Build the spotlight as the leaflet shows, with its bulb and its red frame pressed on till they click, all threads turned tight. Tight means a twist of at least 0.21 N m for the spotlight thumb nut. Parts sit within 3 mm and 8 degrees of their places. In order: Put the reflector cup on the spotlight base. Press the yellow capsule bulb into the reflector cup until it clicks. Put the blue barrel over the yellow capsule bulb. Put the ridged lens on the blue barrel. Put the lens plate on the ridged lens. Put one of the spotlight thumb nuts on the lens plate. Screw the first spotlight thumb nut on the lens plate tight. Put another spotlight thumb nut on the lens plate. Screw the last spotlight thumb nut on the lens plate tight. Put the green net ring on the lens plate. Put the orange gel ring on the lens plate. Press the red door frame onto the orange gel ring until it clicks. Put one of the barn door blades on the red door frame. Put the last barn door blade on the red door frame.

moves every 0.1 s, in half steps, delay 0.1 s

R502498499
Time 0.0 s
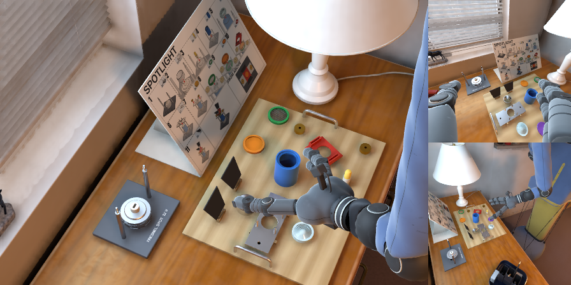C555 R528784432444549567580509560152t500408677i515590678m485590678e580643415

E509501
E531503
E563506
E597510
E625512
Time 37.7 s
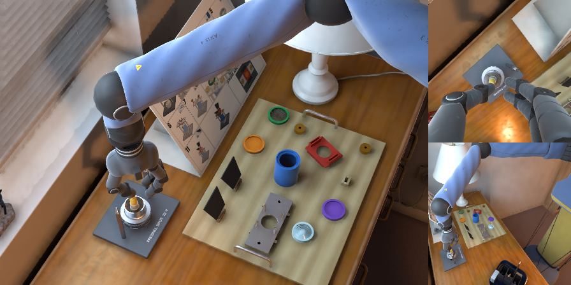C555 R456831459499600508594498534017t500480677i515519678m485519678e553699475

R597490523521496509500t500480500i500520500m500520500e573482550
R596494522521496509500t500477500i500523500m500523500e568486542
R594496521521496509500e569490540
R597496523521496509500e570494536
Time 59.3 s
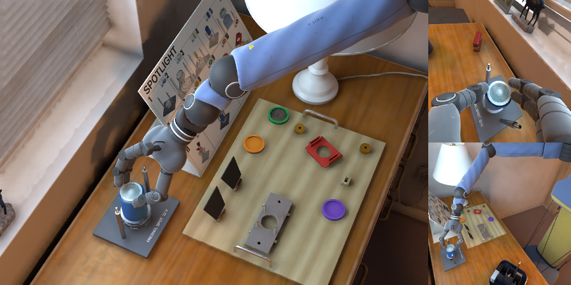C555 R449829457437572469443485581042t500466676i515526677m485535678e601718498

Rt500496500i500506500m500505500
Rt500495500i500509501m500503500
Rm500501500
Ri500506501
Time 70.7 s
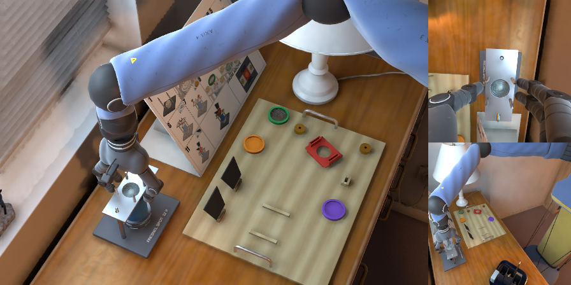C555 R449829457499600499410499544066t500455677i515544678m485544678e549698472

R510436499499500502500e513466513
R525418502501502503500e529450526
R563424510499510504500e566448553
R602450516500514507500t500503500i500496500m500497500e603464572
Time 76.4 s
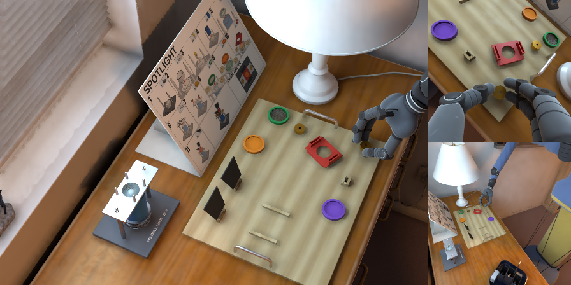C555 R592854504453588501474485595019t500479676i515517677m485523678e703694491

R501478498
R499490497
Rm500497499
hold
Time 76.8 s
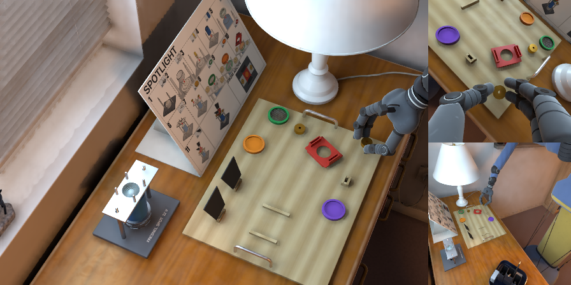C555 R592851504453588501474485595020t500478676i515518677m485522678e706693490

hold
hold
R502496497
R505496496
hold
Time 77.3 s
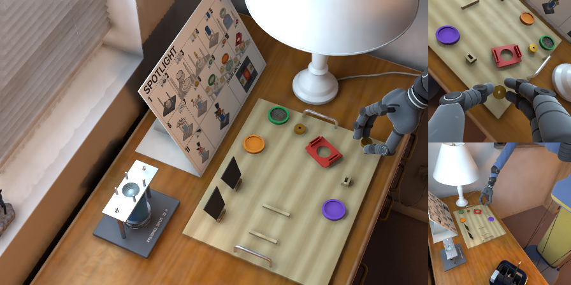C555 R592851504453588501474485595020t500478676i515518677m485522678e706693490

hold
hold
R499484497
R498468496
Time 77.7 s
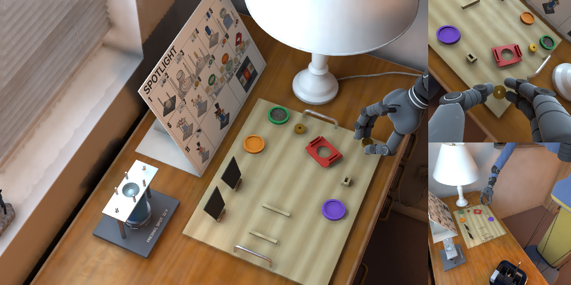C555 R592851503453588501474485595020t500478676i515518677m485522678e706693489

R489442491500498500500
R478422483500496500500
R449416464501492498500
R422424447499486497500
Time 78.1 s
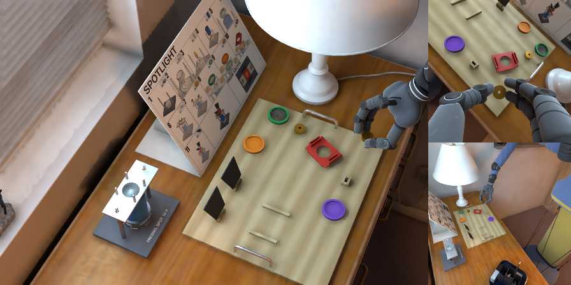C555 R590840502453588501473485595020t500478676i515518677m485522678e711691486

R399444432499482497500t500503499m500495499
R391464429499482497500t500504499i500499500
R387474428501482498500t500503500
R385474432501482498500t500502500i500501500m500497499
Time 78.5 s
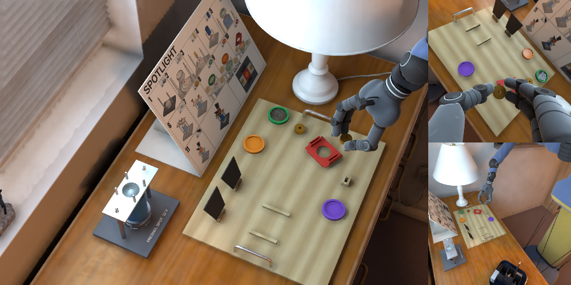C555 R574829491454589497464485592020t500478676i515518677m485522678e703692491

R384474436500482500500i500501500m500496499
R381474449500482500500
R376476460500482500500e382516535
R373476467500482500500e373512530
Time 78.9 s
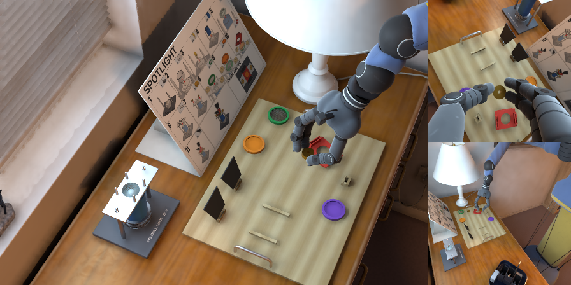C555 R547824477456589490451485586020t500478677i515519678m485522678e681697500

R369476477500484500500e372508524
R372478481500486500500e372510517
R370478487500486500500e375506512
R370478494502486501500e377504506
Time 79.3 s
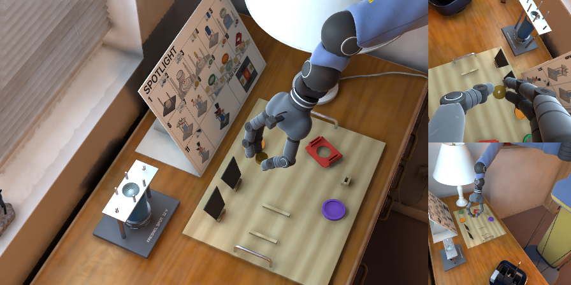C555 R520820472458589485441485579020t500478677i515519678m485522678e654699505

R369478500502486501500e379504500
R369480503501488503500e377502494
R369480503501488503500
R371480504502488501500
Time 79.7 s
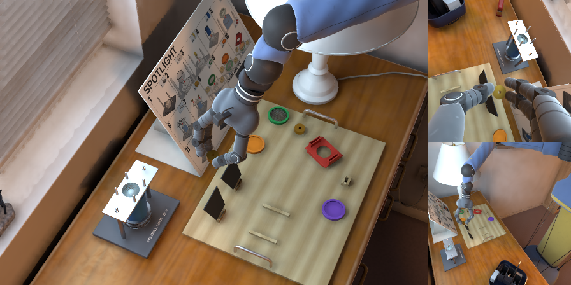C555 R492817472459589480433485573020t500478677i515519678m485522678e628700505

R372482505502488501500t500503499i500499500e375502476
R377486506501488503500t500502499e383502471
R392496504501490503500t500503499e391508469
R418510501502492501500m500495498e417516470
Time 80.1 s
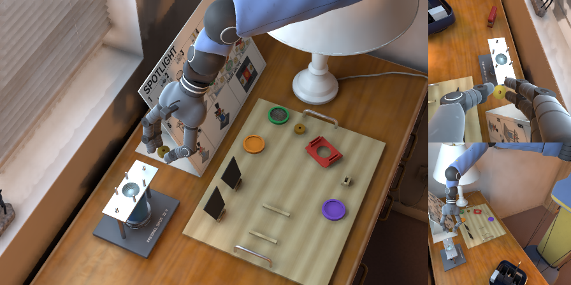C555 R464813473460589476426485566020t500478677i515518678m485522678e602699500

R454520501t500504498i500499499e449518479
R486524500m500494498e476520489
R503514499t500505498i500499499e493512496
Rt500502499i500501500m500495498
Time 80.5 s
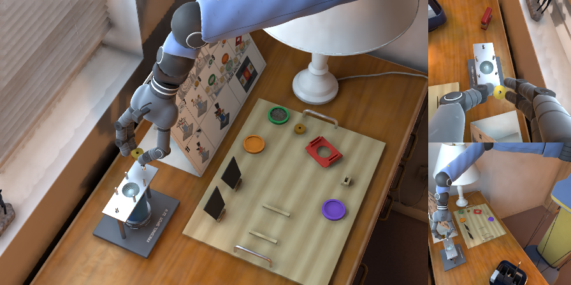C555 R453818474461589475424485563019t500478676i515517677m485522678e590702496

Rt500501500i500502501m500496499
hold
R501498496m500497499
R507500490
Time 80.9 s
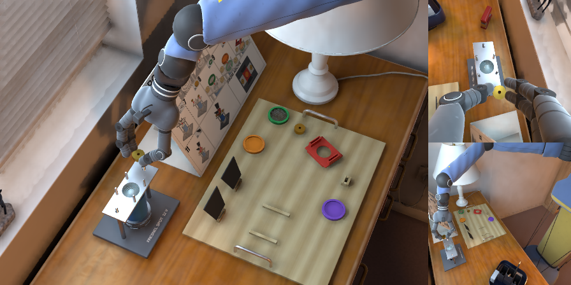C555 R453818474461589475424484563020t500477676i515518677m485522678e590702496

R511504483501502503500
R515506481
R515506481
hold
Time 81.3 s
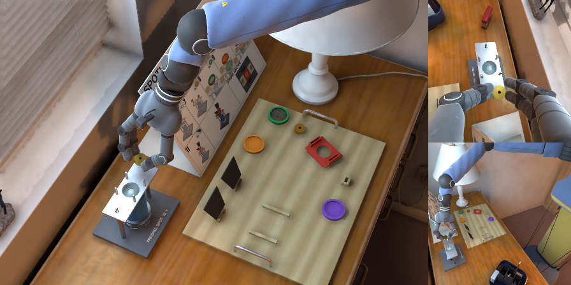C555 R454820472460588476425483564021t500477677i515519677m485522678e592703497

R503500492
hold
hold
R501496498
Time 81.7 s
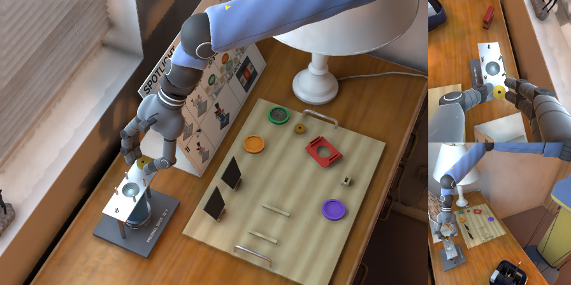C555 R455821470460588476425483564021t500477677i515519677m485522678e593704497

R501496498499498497500
R501502498
R501508498
R502512497
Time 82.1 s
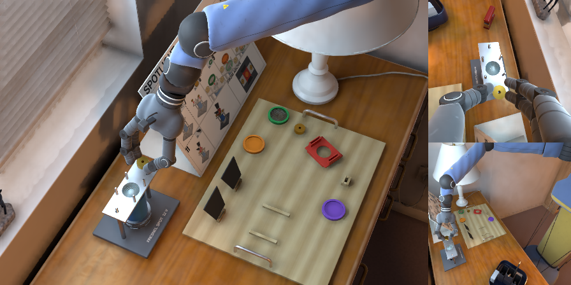C555 R455821470461589475424484563021t500477677i515519677m485522678e592704497

R502510497
R502506497
R501500498
hold
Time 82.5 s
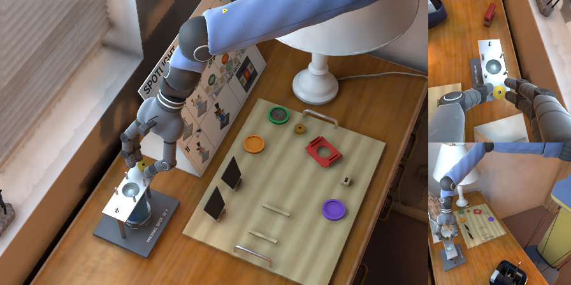C555 R455824470461589475424485563021t500477677i515519677m485522678e591705496

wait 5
Rt500502500m500499500
Rt500501500m500500501
Rt500498500i500502500m500502500
R499498497t500497500i500503500m500503500
Rt500496499i500505500m500504499
Rt500496500
R501496498i500505500m500502500
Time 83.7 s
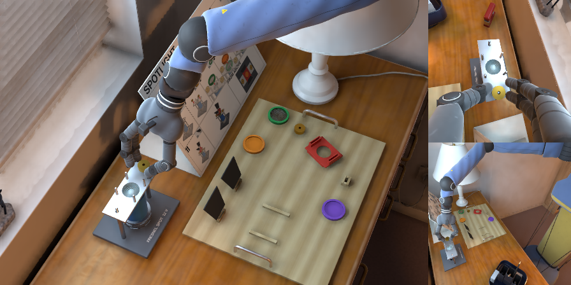C555 R455824470461589475424484563026t500474677i515521677m485524678e591705496

Ri500504500
Rm500501501
hold
hold
